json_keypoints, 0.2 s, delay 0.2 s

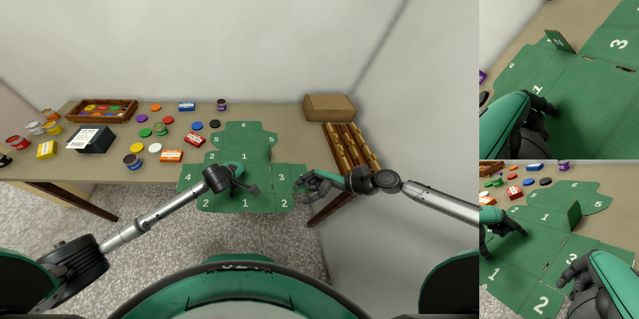R 339 -209 846, -31 64 -70, 95 26 -19, 27, tips 15 17 124, 15 76 125, 6 44 75, -10 40 66, -21 39 60. L 410 7 794, 2 0 -100, -93 37 -2, 66, tips 15 10 123, 15 -99 125, 6 -44 75, -10 -40 66, -21 -39 60. Base. Head 0 49. Camera 107 0 1345, 60 0 -80, 0 -100 0
{"right": {"points": [376.9, -286.0, 930.5, 317.0, -215.2, 850.7, 361.8, -203.1, 841.9], "thumb": [15.0, 17.3, 124.3], "index": [15.2, 75.5, 125.3], "middle": [6.2, 43.6, 74.5], "ring": [-10.1, 40.0, 66.3], "little": [-21.2, 39.2, 59.7]}, "left": {"points": [407.5, 7.5, 914.1, 370.2, 23.3, 793.2, 450.0, -8.5, 795.0], "thumb": [14.9, 9.5, 123.0], "index": [15.4, -99.1, 125.5], "middle": [6.0, -43.7, 74.6], "ring": [-9.8, -40.2, 65.9], "little": [-21.0, -39.0, 59.5]}, "base": [0.0, 0.0, 0.000], "head": [0.000, 0.854]}

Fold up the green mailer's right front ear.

{"right": {"points": [331.0, -314.1, 870.7, 276.2, -235.5, 794.4, 323.1, -224.6, 787.6], "thumb": [14.7, 16.5, 124.3], "index": [15.0, 76.7, 125.3], "middle": [6.2, 43.7, 74.7], "ring": [-10.2, 40.0, 66.4], "little": [-20.6, 39.2, 59.7]}, "left": {"points": [407.8, 8.3, 909.3, 376.4, 22.1, 789.0, 442.3, -4.1, 789.6], "thumb": [15.6, 7.4, 123.5], "index": [16.1, -93.6, 126.8], "middle": [6.5, -43.3, 74.6], "ring": [-10.3, -39.9, 66.5], "little": [-20.7, -39.0, 59.3]}, "head": [-0.003, 0.854]}
